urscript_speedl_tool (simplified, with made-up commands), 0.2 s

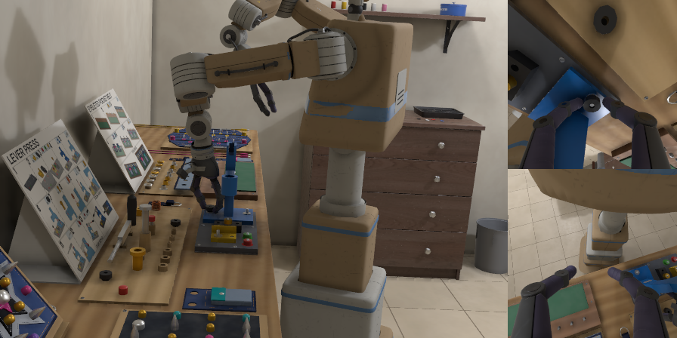R 61 282 1849, 49 86 -15, -32 1 -95, 47, tips 0 -33 146, 0 32 146. L -91 523 1650, 14 98 15, -73 0 68, 29, tips 0 24 146, 0 -22 147. Base. Camera 562, 1 24 97, 100 -5 0

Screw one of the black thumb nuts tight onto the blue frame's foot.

right: speedl(in_tool([0.000, 0.000, 0.000, 0.00, 0.00, 0.00]), a=5)
right: rq_move(158)
right: set_thumb([0.000, 0.000, 0.000])
right: set_index([0.000, 0.000, 0.000])
left: speedl(in_tool([0.000, 0.000, 0.000, 0.00, 0.00, 0.00]), a=5)
left: rq_move(214)
left: set_thumb([0.000, -0.025, 0.000])
left: set_index([0.000, 0.028, -0.001])
set_base([0.000, 0.000, 0.00])
